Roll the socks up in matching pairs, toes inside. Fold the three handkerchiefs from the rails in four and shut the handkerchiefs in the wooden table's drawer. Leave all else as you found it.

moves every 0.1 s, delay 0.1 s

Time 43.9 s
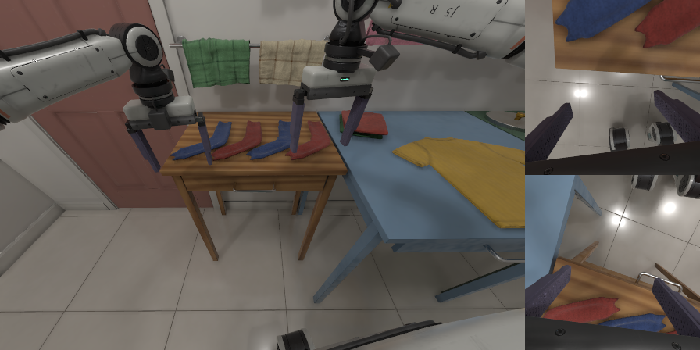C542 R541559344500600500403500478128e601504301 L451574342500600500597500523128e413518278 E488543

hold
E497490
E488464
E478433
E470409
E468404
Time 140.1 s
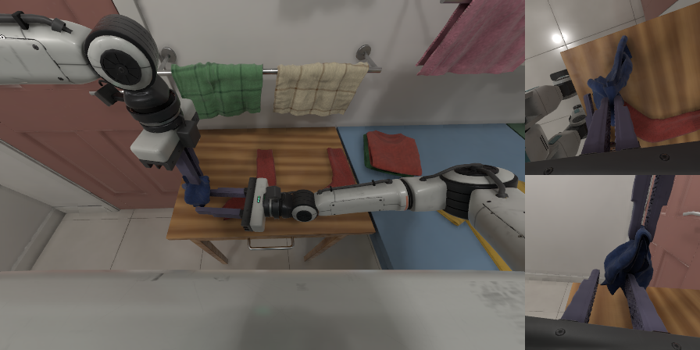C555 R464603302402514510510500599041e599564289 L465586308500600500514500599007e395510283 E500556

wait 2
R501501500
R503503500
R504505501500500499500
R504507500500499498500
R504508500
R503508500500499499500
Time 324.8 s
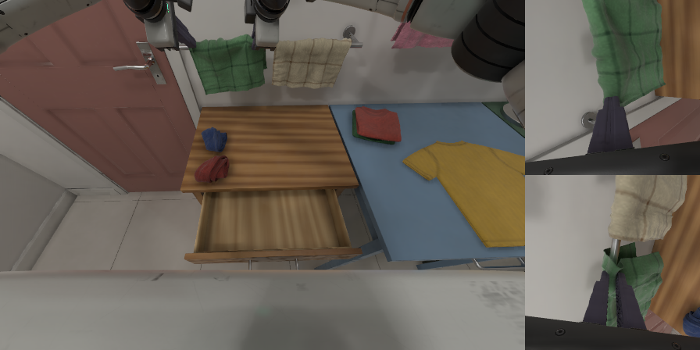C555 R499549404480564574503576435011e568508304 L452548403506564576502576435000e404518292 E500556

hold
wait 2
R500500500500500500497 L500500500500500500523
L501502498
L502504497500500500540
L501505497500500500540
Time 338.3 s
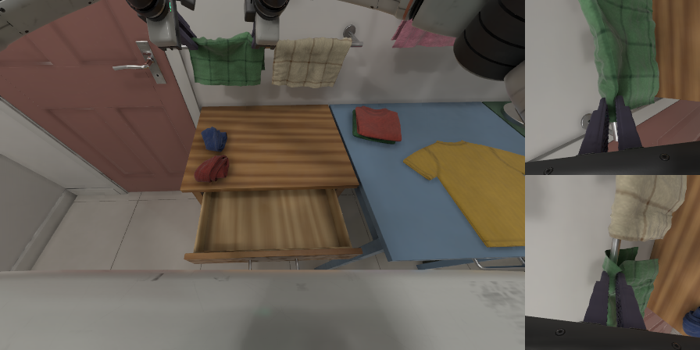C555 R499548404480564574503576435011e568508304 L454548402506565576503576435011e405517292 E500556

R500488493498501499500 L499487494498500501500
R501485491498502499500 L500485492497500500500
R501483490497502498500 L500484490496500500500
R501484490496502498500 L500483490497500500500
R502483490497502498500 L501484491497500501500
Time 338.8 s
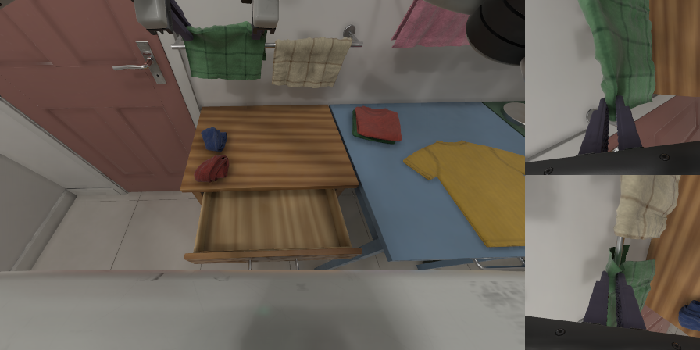C555 R499540400485568572503573432011e566504302 L453540398505568573502573432011e405513292 E500556

R502483491498501499500 L501483491
R502482491499501499500 L502482491498499500500
R503482492e501487495 L502482492
R502481492 L503481492500500500500
R502482492 L502482492
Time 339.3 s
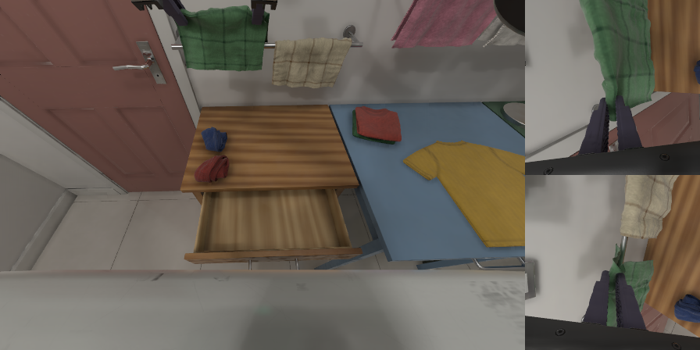C555 R501530395487570570503571430011e566498300 L454531393504570571503571429011e406508291 E500556

R502485491 L502485492
R503491491 L503491491
R504496490 L504495490
R506499488 L505499488
R508502486 L507503486
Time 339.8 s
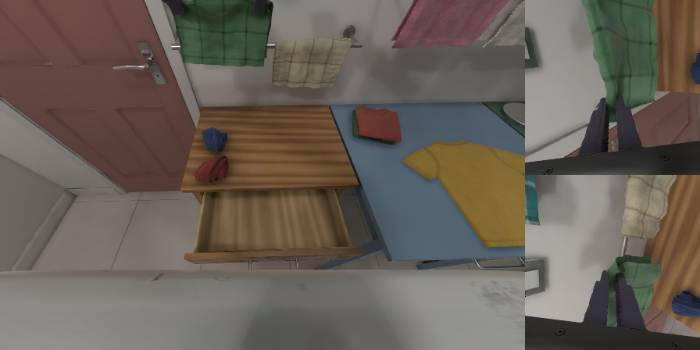C555 R502525389487570570503571430011e569494298 L456525388504570571502571430011e405505290 E500556

R510505485499500500500 L510505485e495497496
R511506485 L511506485
R512507487 L511507487
R512508490 L511509489
R511511493 L512511492
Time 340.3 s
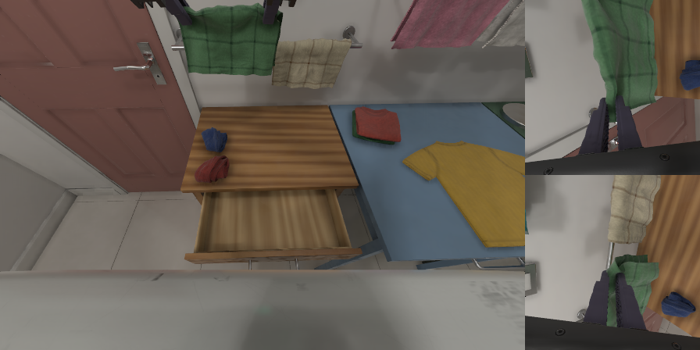C555 R508528382487570570503571430011e579493297 L462528380504570571502571430011e403505288 E500556

R511515494 L512514494
R513520496e517505497 L514520496
R515524497e518507497 L515524497
R516527497e518510498 L515528498
R515530498e518512499 L515530498
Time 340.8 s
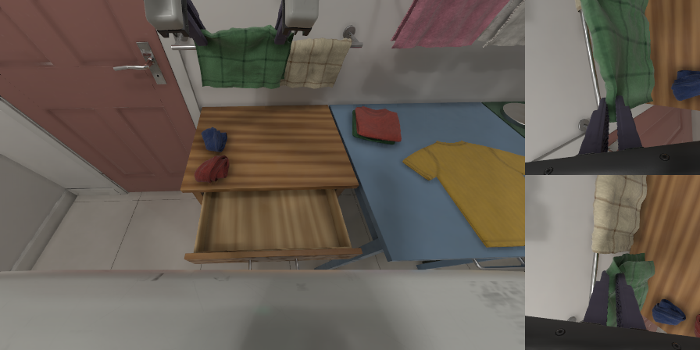C555 R515538379487570570503571429011e588495296 L469538378504570571502571430011e405508290 E500556

R514531499 L515531499
R514531499 L515531499
R514530500 L513530500
R512529501 L511528501
R509526501 L510525501
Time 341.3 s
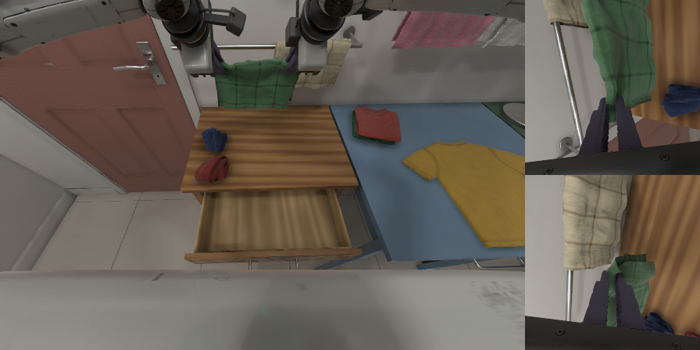C555 R523555379487570570503571429011e597503296 L477555377504570571502571430011e408514294 E500556

R509523502 L509524501e505508504
R508522501 L508523501e506507504
R508522501e506508499 L508522502
R508523502e506508499 L508521502
R507521502e505509500 L507521501
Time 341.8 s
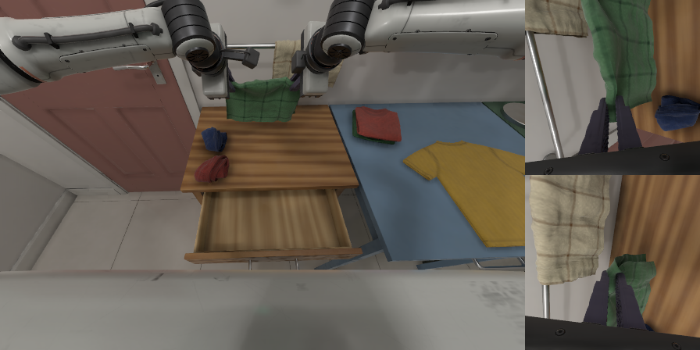C555 R528567380487570570503571429011e601509296 L482568378504570571502571430011e411519296 E500556

R507521501e505510500 L506522501
R506520501e505511500 L505520501
R505518501e504510500 L504517501
R503515500e502506500 L504515501
R502511500 L503511501
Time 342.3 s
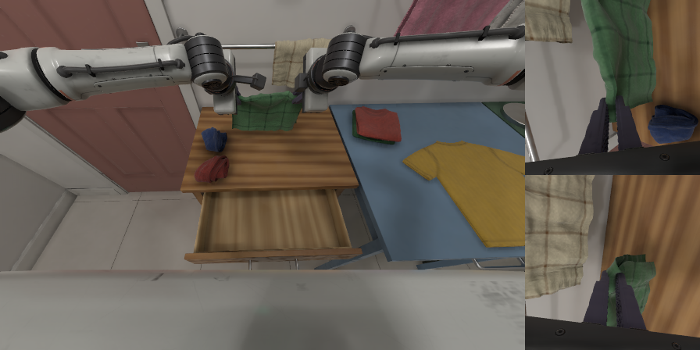C555 R531578381487570570503571429011e603515296 L484578379504570571502571430011e414525298 E500556

R501507500 L502507500
R501503501
L500501500
R500500500
hold
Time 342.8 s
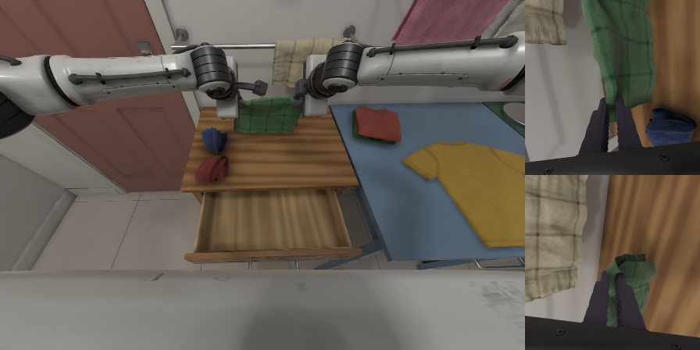C555 R532581381487570570503571429011e603516296 L485581379504570571502571430011e415526299 E500556

hold
R500502498 L500502498
R500505497 L499505497
R501509495 L499509494
R501511492500500501500 L500512492
R502514490 L500514490
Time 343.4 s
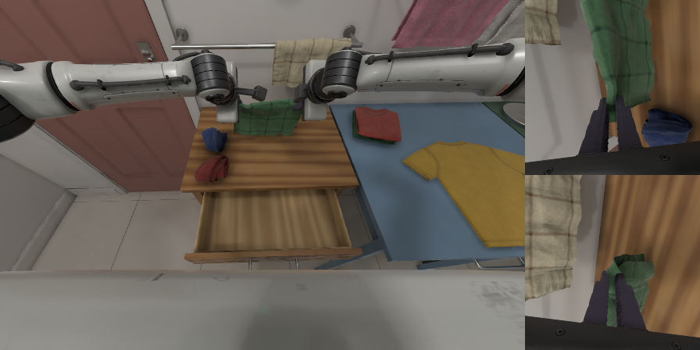C555 R532584379487570570503571429011e604517296 L485584377504570571502571430011e414528298 E500556

R502516488 L499516488
R501517487 L499517487
R501517486 L499516486
R501517485 L500516485
R501517485 L500516485
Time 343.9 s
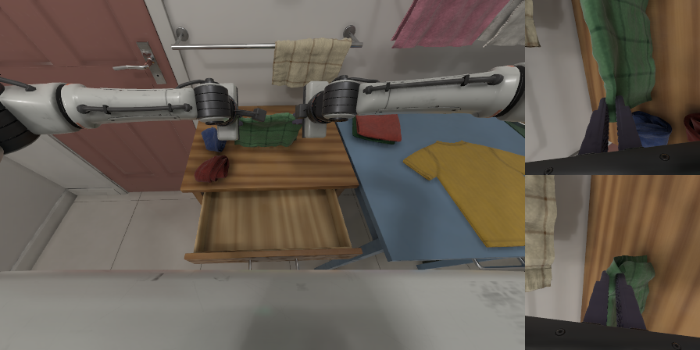C555 R533592372487570570502571429011e607522295 L485592370504570571502571430011e412532297 E500556

R500516484 L501516484499500500500
R500516483e502506499 L501516483
R500516483 L500516483
R500516482 L500516482
R501516481 L500516481e500506499
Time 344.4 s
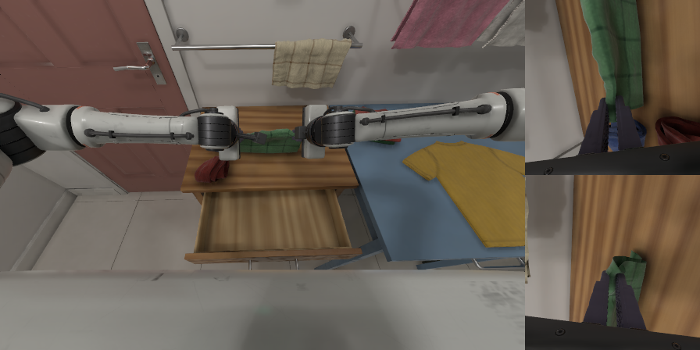C555 R533602363487570570502571429011e608527294 L485602361504571571503571429011e411537296 E500556

R501516480 L501516480
R500516480 L501515480
R500516480 L501516480
R501515480 L500515480
R501514480 L501514480
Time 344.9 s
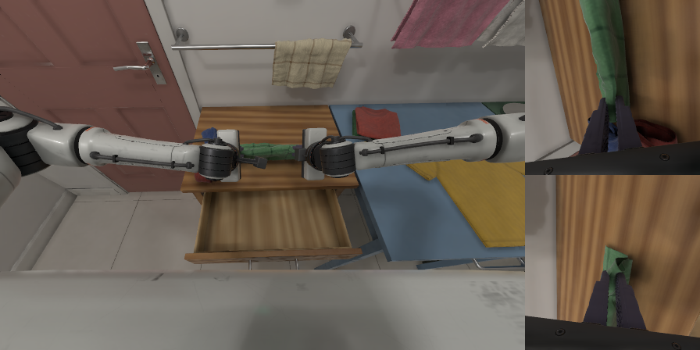C555 R533609353487570570502571429011e610533293 L486609351504571571503571429011e411542295 E500556

R500513480 L500514480
R501513481e502508498 L500513481
R501511482e501505499 L500510482
R500508485 L501508484
R500507488 L501506488
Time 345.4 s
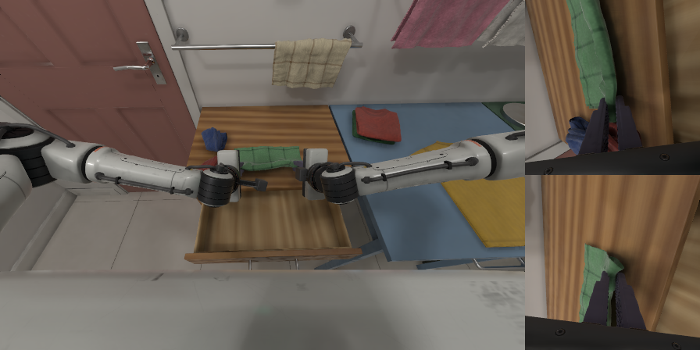C555 R534617342487570570502571429011e611538292 L486617340504571571502571429011e411548294 E500556

R500505491 L500505491
R500502494 L500503493
R500501496 L500501496
hold
hold
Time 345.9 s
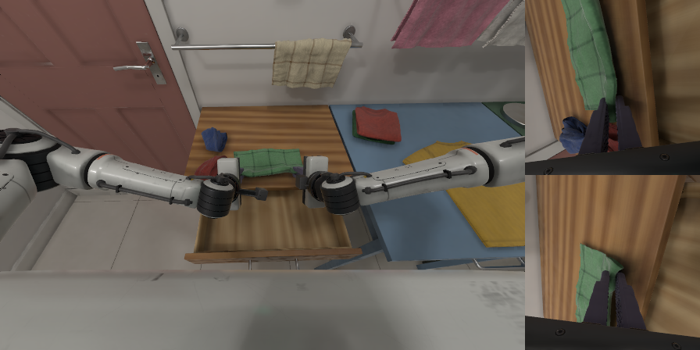C555 R534618338487570570502571429011e611540291 L486618336504571571502570429011e411550294 E500556

R500500500 L500500500
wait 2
R500500501 L500500501
R500500502500499500505 L500500502500500500505
R500499502 L500499503
R500499502500500500513 L500499502500500500513
R500499501 L500499501
R500499500500500500505 L500499500500500500504
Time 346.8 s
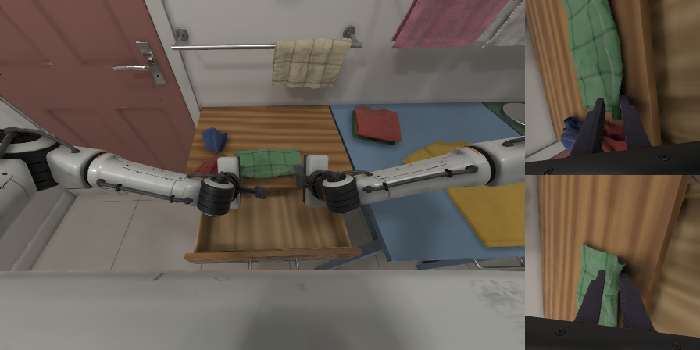C555 R534618339486570570503571429023e612540291 L486618337504571571502571429024e411550294 E500556

R500497498 L500498498
R500496494 L500496495
R502490490 L500491490e500494502
R503485485 L500486485
R503484484 L499484483
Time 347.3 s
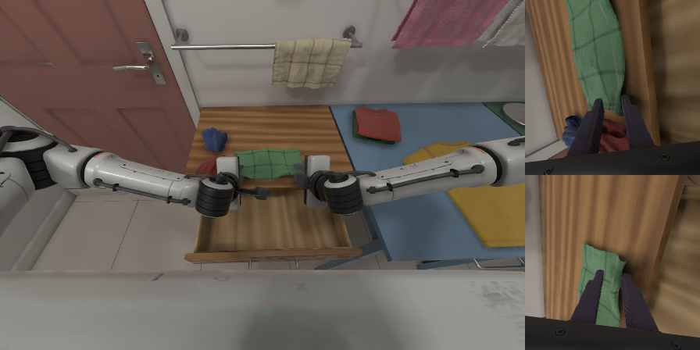C555 R534616336486570570503571429028e613539290 L486616335504571571502571429028e411549294 E500556

R502485487500499499504 L497483486500500500504
R501488493498494497500 L495484492
R499491498496489494506 L493485497500500500506
R498494501495486492500 L493486499
R498494503495485492500 L491486499
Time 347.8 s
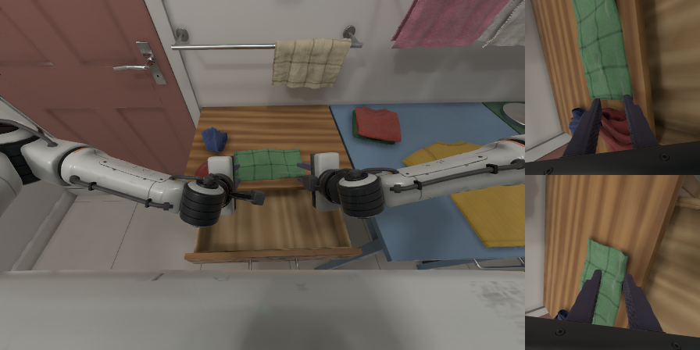C555 R535608331484573567512569428034e616533288 L484607328505571571502571429034e408545294 E500556

R498494505495485492500e500474499 L490486499
R498495506495485492504 L489486499500499500504
R498496506495485492500 L489487498
R499497506495485492500 L488487498
R499498506495485492500 L488487499
